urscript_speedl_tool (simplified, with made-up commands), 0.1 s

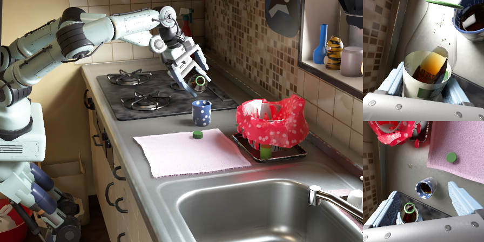R 29 505 1825, 42 90 15, -71 43 -56, 94. L 58 603 2027, 69 73 3, -68 66 -32, 66. Camera 706, -1 34 94, 100 2 0

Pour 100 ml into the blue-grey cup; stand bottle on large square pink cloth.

right: speedl(in_tool([0.000, 0.000, 0.000, 0.00, 0.00, 0.00]), a=5)
right: rq_move(0)
left: speedl(in_tool([-0.008, 0.003, 0.009, 0.03, -0.20, 0.19]), a=5)
left: rq_move(88)
